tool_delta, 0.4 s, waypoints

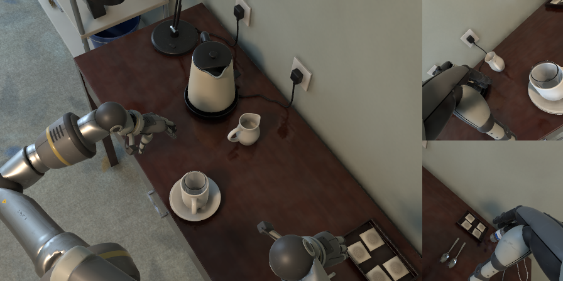R 217 968 320, 0 100 0, 85 0 53, 81, tips 13 -10 103, 18 89 104, 3 90 105, -11 90 102, -24 88 86. L -127 1146 686, 2 100 -2, -85 0 -53, 81, tips 13 10 103, 17 -88 105, 3 -90 105, -11 -90 102, -24 -88 86. Camera 1369, 1 86 52, 100 -1 0

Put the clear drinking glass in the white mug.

done
